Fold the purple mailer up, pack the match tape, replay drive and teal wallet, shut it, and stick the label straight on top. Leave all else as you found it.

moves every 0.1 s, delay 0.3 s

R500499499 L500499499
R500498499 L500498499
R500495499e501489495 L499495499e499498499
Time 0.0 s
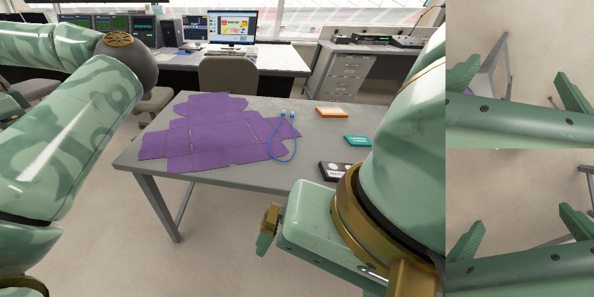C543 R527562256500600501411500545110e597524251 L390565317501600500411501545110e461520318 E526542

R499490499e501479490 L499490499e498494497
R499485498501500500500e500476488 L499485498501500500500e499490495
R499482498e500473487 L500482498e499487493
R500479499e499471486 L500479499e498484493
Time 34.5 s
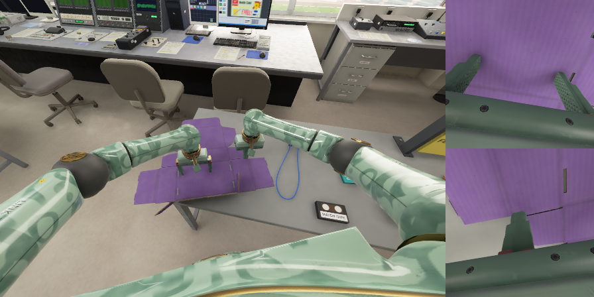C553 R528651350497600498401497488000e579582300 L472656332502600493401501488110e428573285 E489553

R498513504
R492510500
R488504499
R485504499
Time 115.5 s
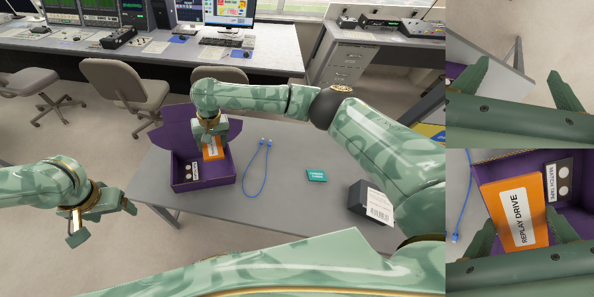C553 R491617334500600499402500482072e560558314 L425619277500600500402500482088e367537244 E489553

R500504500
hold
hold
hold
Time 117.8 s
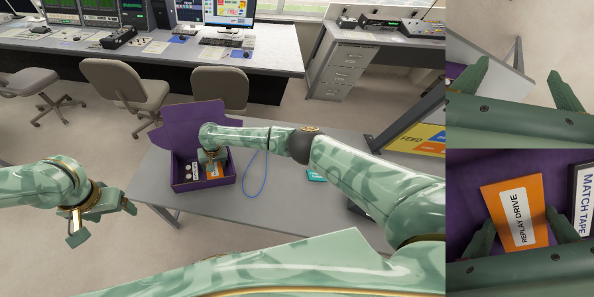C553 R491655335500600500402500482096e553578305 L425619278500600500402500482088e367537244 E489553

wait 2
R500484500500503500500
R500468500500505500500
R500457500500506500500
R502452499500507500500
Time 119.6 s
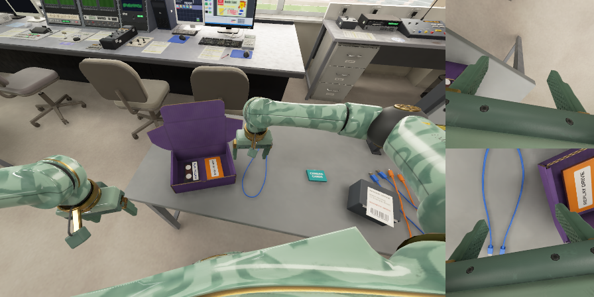C553 R529626331500600501400500501100e596561303 L425619277500600500402500482088e367537244 E489553

R551502493500502500500
R551502494500501500500
R551501494500501500500
R551501494500502500500
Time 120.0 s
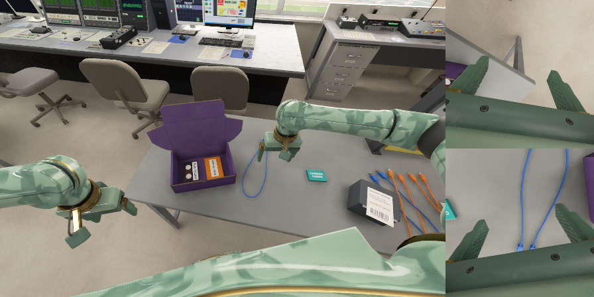C553 R555627327500600500400500503106e617556288 L425619278500600500402500482088e367537244 E489553

R550501494
R550501494500501499500
R546501494500502499500
R541501495
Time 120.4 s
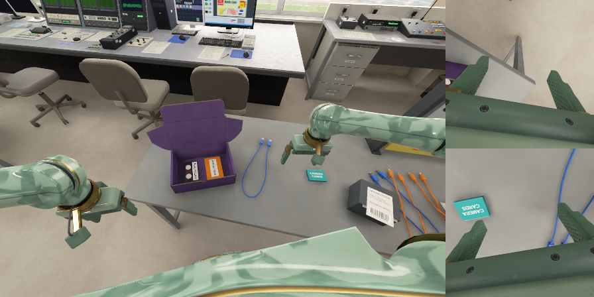C553 R575628325500600500400499505106e625552277 L425619278500600500402500482088e367537244 E489553

R534501496500501500500
R526501497
R515500498
hold
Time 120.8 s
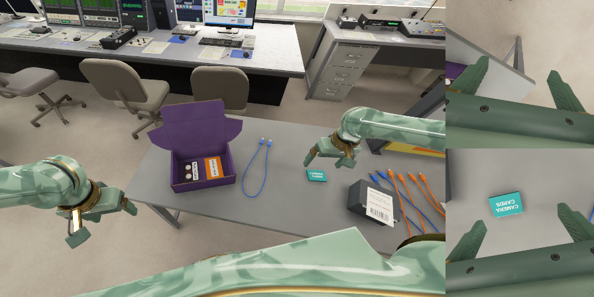C553 R595628322500600500400500507106e632546266 L425619278500600500402500482088e367537244 E489553

hold
hold
hold
R500500500
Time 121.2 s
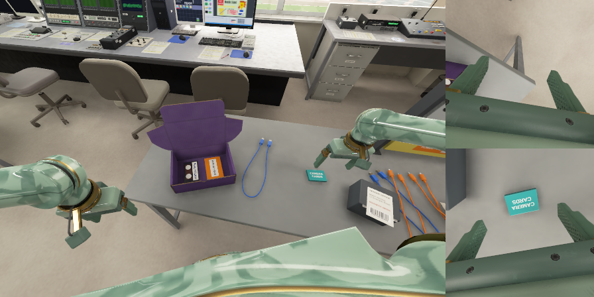C553 R602629321500600500400500508106e633544263 L425619278500600500402500482088e367537244 E489553

hold
R499500500
hold
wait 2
R500512503
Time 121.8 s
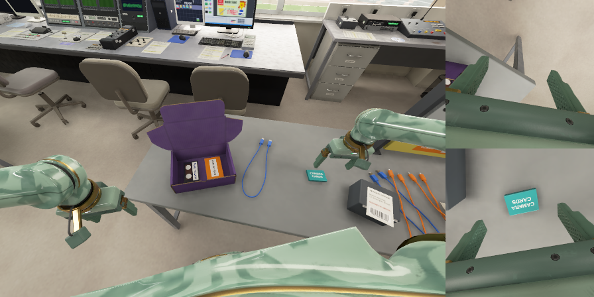C553 R602629321500600500400500508106e633544263 L425619278500600500402500482088e367537244 E489553

R500525507
R500534508
R500537508
R500535506
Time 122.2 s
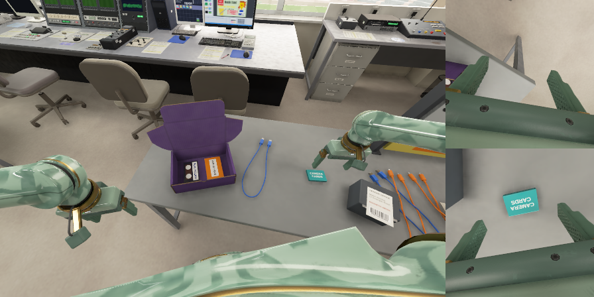C553 R602634323500600500400500508106e632547266 L425619278500600500402500482088e367537244 E489553

R500530503
R500525501
R500520500
R500510499
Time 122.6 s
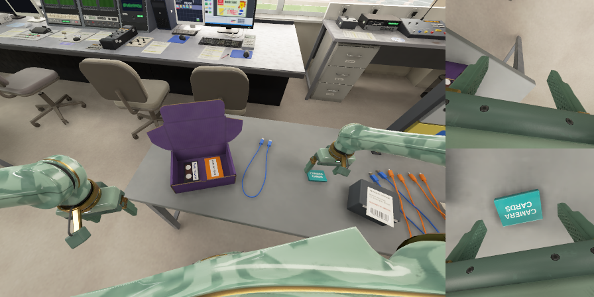C553 R602648326500600500400500508106e629553270 L425619277500600500402500482088e367537244 E489553

R500502500
hold
R500499500500500500496
hold
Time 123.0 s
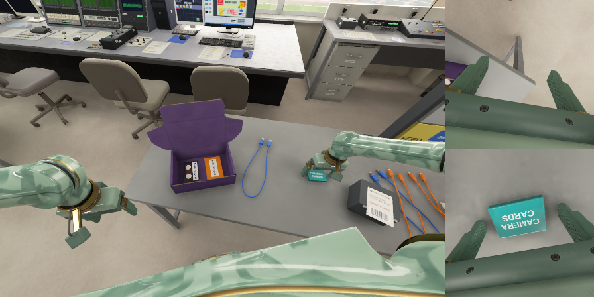C553 R602655326500600500400500508106e626557273 L425619278500600500402500482088e367537244 E489553

R500500500500500500496
hold
R500500499500500500496
hold
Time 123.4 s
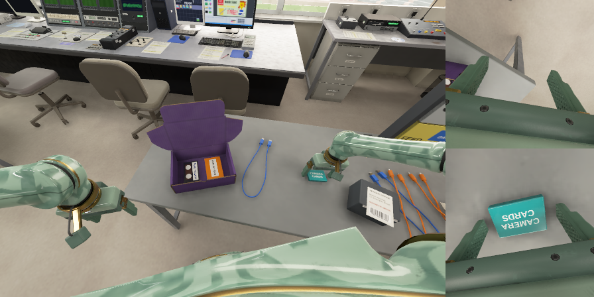C553 R602655326500600500400500508098e626557273 L425619278500600500402500482088e367537244 E489553

R500499500500500500496
R500499500
R500499500500500500496
hold
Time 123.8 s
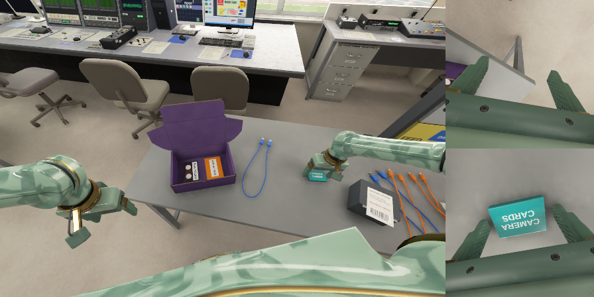C553 R602655326500600500400500508090e626557273 L425619278500600500402500482088e367537244 E489553

R500500500500500500496
hold
R500500499500500500496
hold
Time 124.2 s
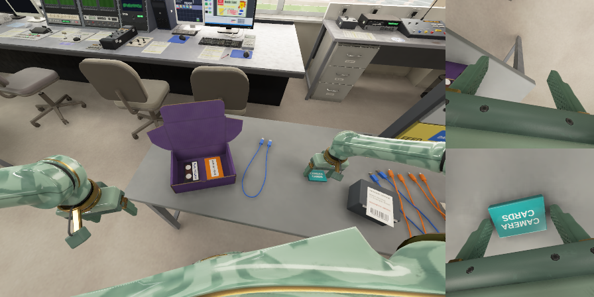C553 R602655326500600500400500508082e626557273 L425619278500600500402500482088e367537244 E489553

R500499500500500500496
R500499500
R500500500500500500496
hold
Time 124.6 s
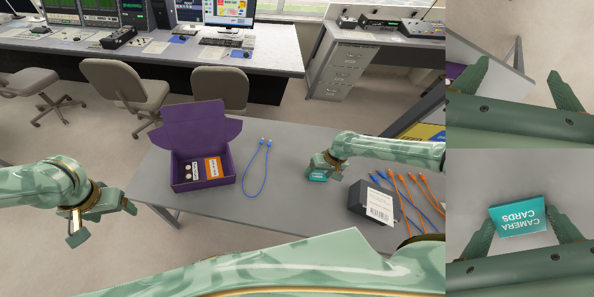C553 R602655326500600500400500508074e626557273 L425619278500600500402500482088e367537244 E489553

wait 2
R500483500500497500500
R499466500500494500500
R496456500500492500500
R490454500500491500500
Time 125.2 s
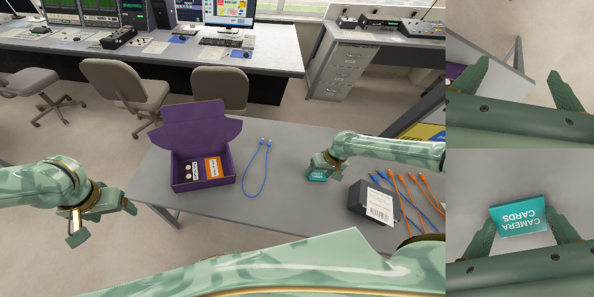C553 R602655326500600500400500507073e626558273 L425619277500600500402500482088e367537244 E489553

R474462501499492500500
R459475503499495500500
R451487504e488506521
R448495504500498500500e484509526
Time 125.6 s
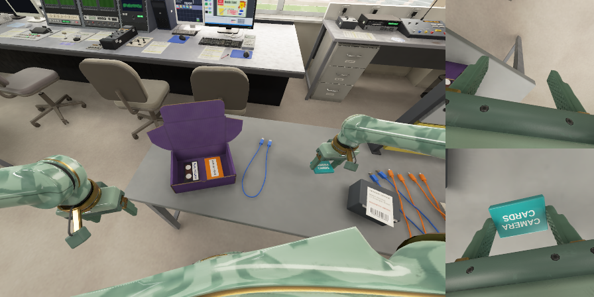C553 R596634326500600500400500493073e630549270 L425619278500600500402500482088e367537244 E489553

R446498503
R447499503500498501500
R447499503
R447499503500499500500
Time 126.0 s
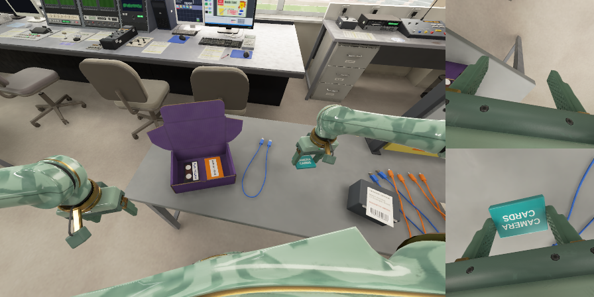C553 R574631328501600500400501490073e623554280 L425619277500600500402500482088e367537244 E489553

R447498503500498500500
R447498503
R447498503501499501500
R447498503501498500500
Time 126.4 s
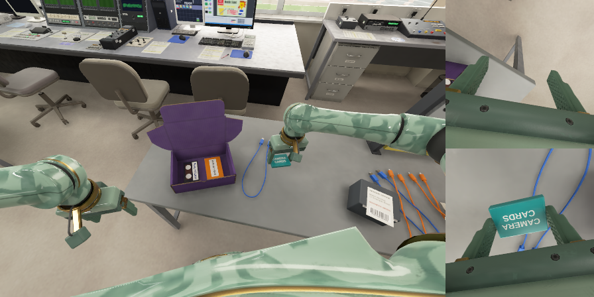C553 R550630330501600500401501488073e610560293 L425619277500600500402500482088e367537244 E489553

R447498503500498500500
R447499503500498501500
R447498503
R449498503501499500500
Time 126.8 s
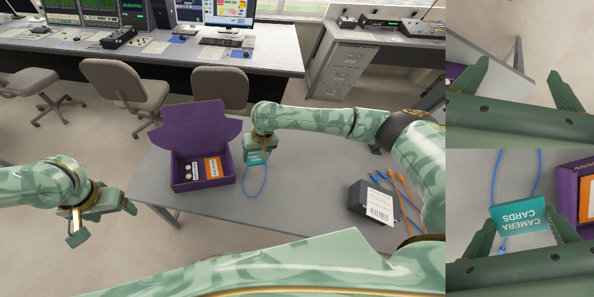C553 R529630331501600500401501486073e597562302 L425619277500600500402500482088e367537244 E489553

R452498503501498500500
R456498502
R464499502500499501500
R473499502
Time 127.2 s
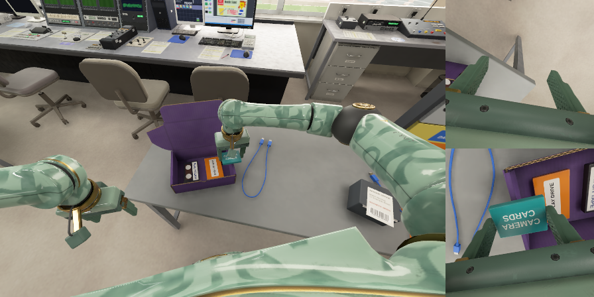C553 R504629333501600500401501483073e571564311 L425619277500600500402500482088e368537244 E489553

R485499501
hold
hold
R501499499
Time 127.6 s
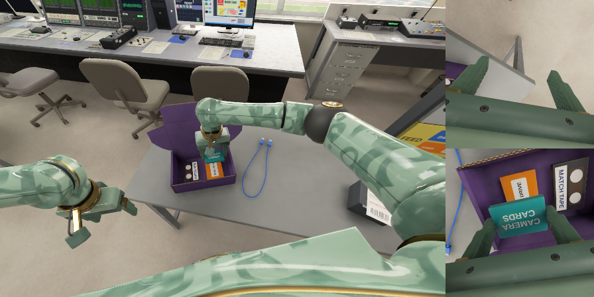C553 R492629334500600500402500482073e560565311 L425619277500600500402500482088e368537244 E489553

R500501500
R500510502
R500521503
R500528502
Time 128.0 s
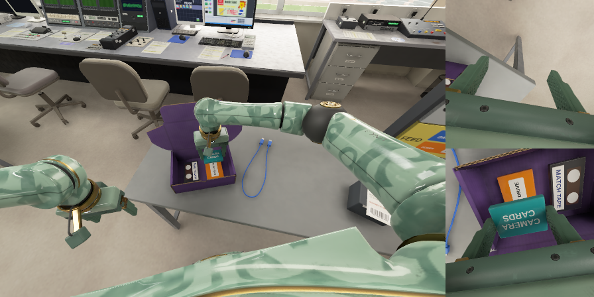C553 R491629334500600500402500482073e559565311 L425619277500600500402500482088e367537244 E489553

R500530501
R500529500
R500525500
R500520499
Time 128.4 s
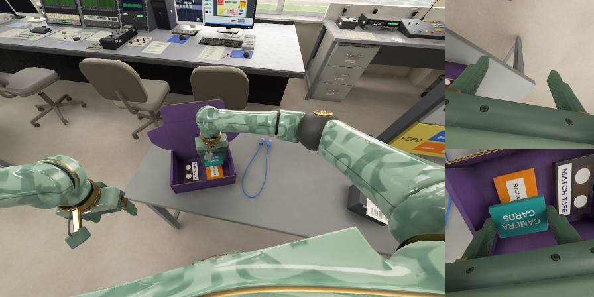C553 R491641335500600499402500482073e557571309 L425619277500600500402500482088e367537244 E489553

R500516499501500500525
R501509500
R500502500
hold
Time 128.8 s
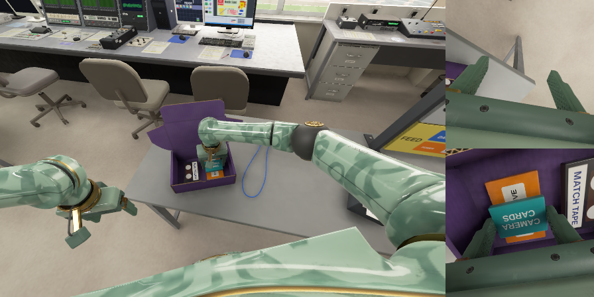C553 R491650335500600500402500482075e554576306 L425619277500600500402500482088e367537244 E489553

hold
hold
R501483500500497500500 L501497510501507498496
R501466500500494500500 L501494521503515497500
R500455500500493500500 L500492524504517497496
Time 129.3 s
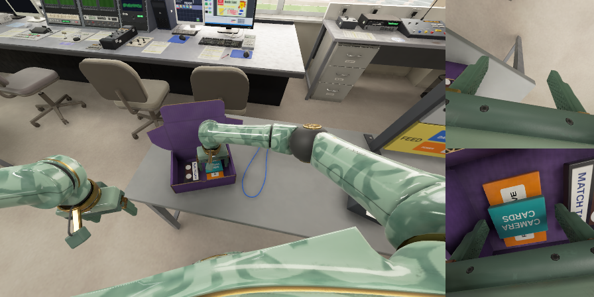C553 R491651335500600500402500482098e554576306 L425619277500600500402500482088e367537244 E489553

R500450500499491500496 L501492524504517496496
R501454500499489500500 L501493524503518496496
R502462499499487500496 L501493525503518497496
R502472499500484499500 L501492525504518497496
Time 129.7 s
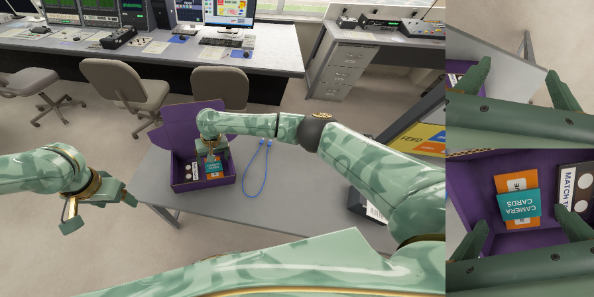C553 R491633335500600501404500472094e558567310 L426616287506600504400505506080e368536245 E489553

R501479499500482499496 L501492524504517496496
R501481499499482500500 L501492523504517496496
R502482499499482500496 L501493523504518497496
R503483499500481500500 L501493524503518497496
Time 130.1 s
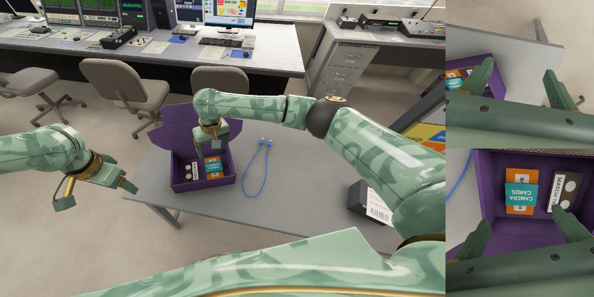C553 R492621335500600501412501453086e560562312 L426613297511599507405509530072e369536247 E489553

R502483499500482500496 L501492524503517497496
R502482498500482500500 L501492523504517496496e506498511
R502483498500482500496 L501492522504517496496e505499509
R502483499500482500500 L501492523504518497496
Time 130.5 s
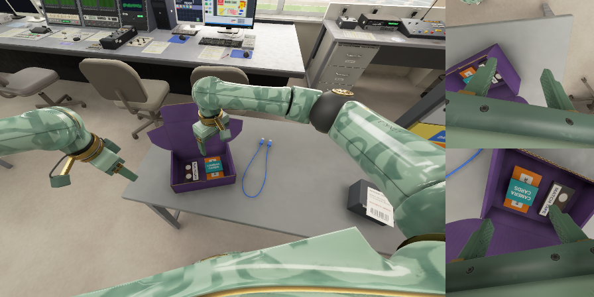C553 R493613335500600500429500430078e562558313 L427610308519598507417512555064e370536251 E489553

R502483499499482500496 L501492523504518497496
R502483499500482500500 L501492524504517497496
R502483499500482500496 L501493521503516497496
R503482498500482500500 L501495512502510498496
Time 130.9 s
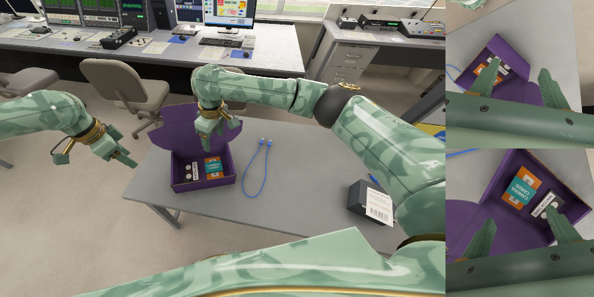C553 R493605334500600500455500411070e563554314 L427607320527596507438512578056e374537257 E489553

R502484498500483500496 L501498504501503499496
R501490498500490500500 L500499500501500500496
R500496499500497500496 L500500499501499500496
L500500499500499500496
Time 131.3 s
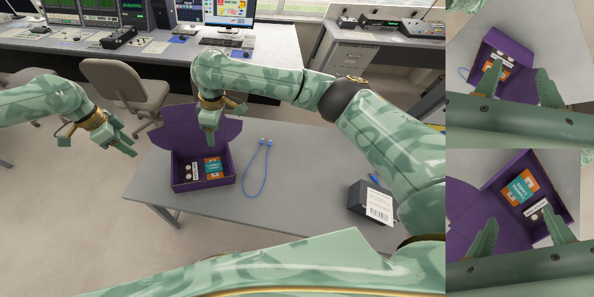C553 R494597334500600500481500402062e564551315 L428605326531595505452511587048e377538261 E489553

R500500500500500500496 L500500499500500500496
hold
R500500499500501500496
L500499500
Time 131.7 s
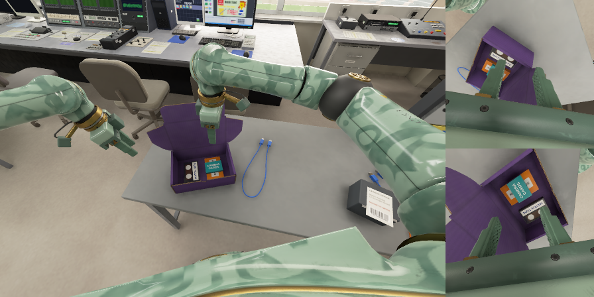C553 R494597334500600500484500401054e564550315 L428605326531595505451511586040e376538261 E489553

R501499500500500500496
hold
R500500500500500500496
hold
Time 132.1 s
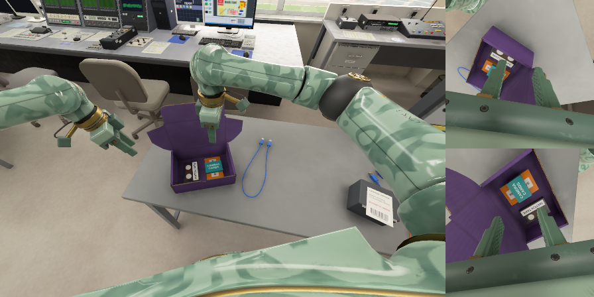C553 R494597334500600500483500401046e564550315 L428605326531595506451511587040e376538261 E489553

R500500499500500500496
hold
R498492503500496500462 L500499503502503498500
R494480508500489500500 L498499508505507494500
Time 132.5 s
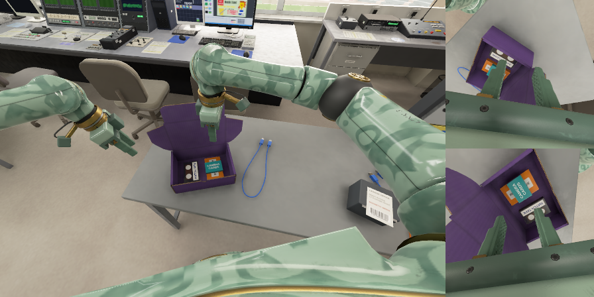C553 R494597334500600500483500401038e564550315 L428605326531595506451511587040e376538261 E489553

R491472512500484500500 L497499512506510491500
R490469514500482500500 L497499513507511490500
R491472517500484500500 L499498514508511490500
R490475523500488500500e479490499 L499497514508511490500
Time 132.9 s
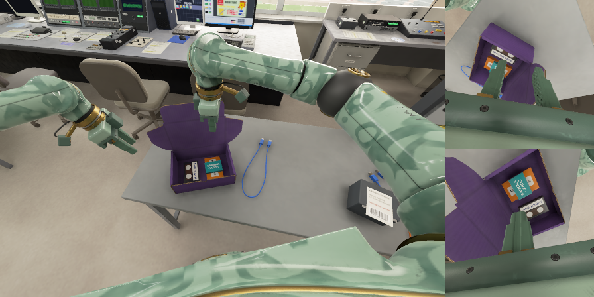C553 R492589337500600500498500400000e560546316 L427604329539592508460509591040e376541260 E489553

R490481528501492500500e473493499 L500498516507510491500
R490489530501496500500 L501499521506508492500
R492497527 L506505522504506495500
R495506520 L514514520
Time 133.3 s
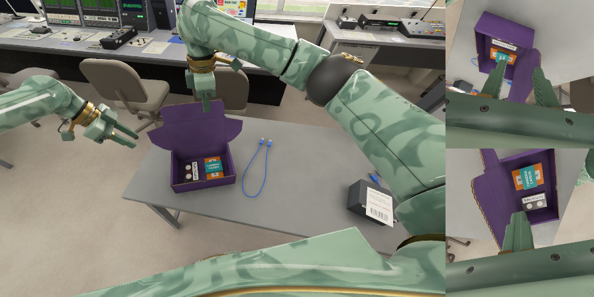C553 R488578347500600500517500402000e551541316 L426604336553584510477503597040e378547262 E489553

R498509511 L518519514500500500500
L516520508
R500500500 L511515502e506505504
L505506500e502500502
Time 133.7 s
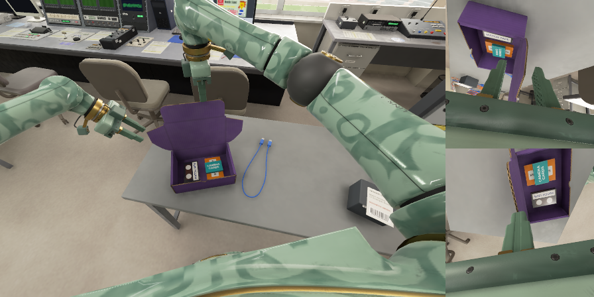C553 R485580356500600500518500402000e542541314 L431609344558581509482501598040e385552269 E489553

hold
hold
L500500499500500500460
hold
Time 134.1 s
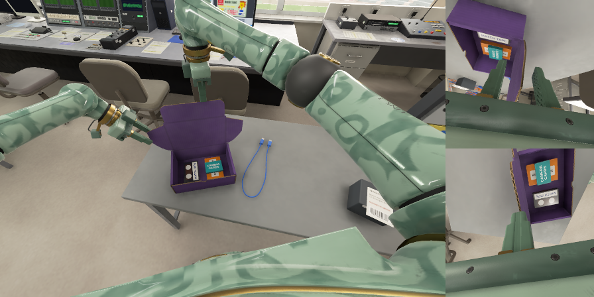C553 R485580356500600500518500402000e543541314 L434613345558581510482501598040e387553271 E489553

L500499499
hold
hold
hold
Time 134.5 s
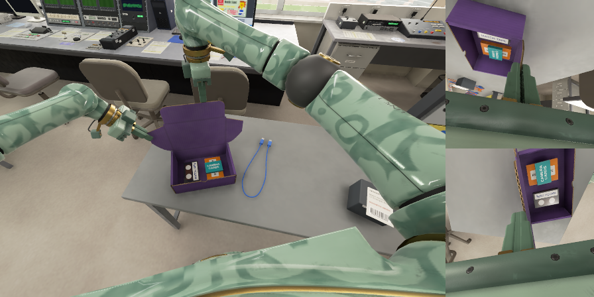C553 R485580356500600500518500402000e543541314 L434613345558581510482501598003e387553271 E489553

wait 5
L501498499
hold
hold
hold
R500502500
R500505499
R501505493
R503505488
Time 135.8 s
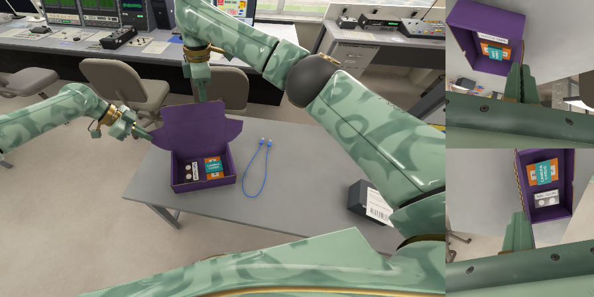C553 R485580356500600500518500402000e543541314 L434613345558581510482501598002e387553271 E489553

R503507486
R503508486
R503509485
R504511484
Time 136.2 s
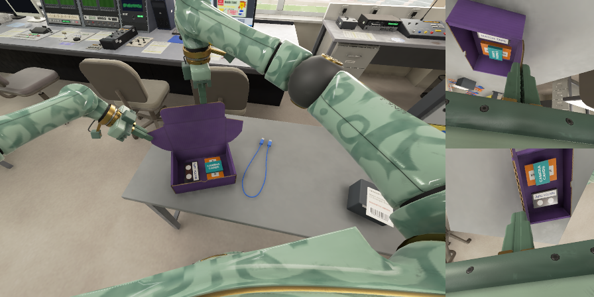C553 R486580354500600501518501402000e545542315 L434613345558581510482501598002e387553271 E489553

R504514483
R504516483
R504521484
R504525485
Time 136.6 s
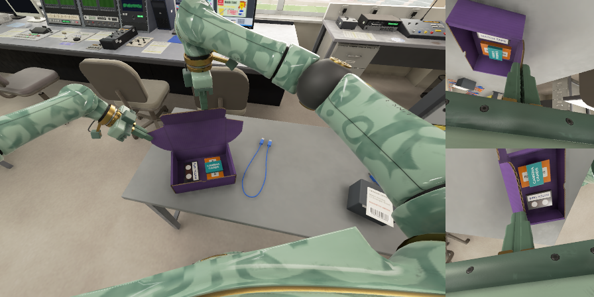C553 R487583347499600501518501402000e551544316 L434613345558581510482500598002e387553271 E489553

R503528489
R502531493
R500532499e499525495
R500530505e496524494
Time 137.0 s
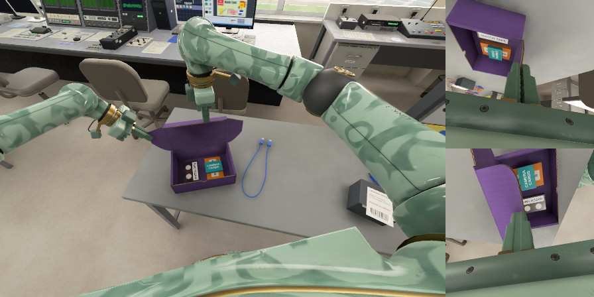C553 R488591340499600500518500402000e555550315 L434613345558581510482501598002e387553271 E489553

R499527510
R499523510
R505508493
R514492475500500500510
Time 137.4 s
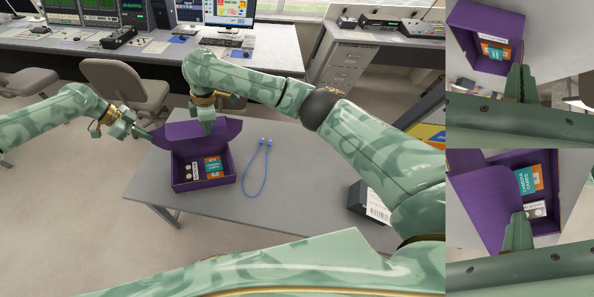C553 R488602340500600500518500402000e555558314 L434613345557581510482501598002e387553271 E489553

R529485477500500500508
R542484489
R549485499
R550487507499500500513e543494494
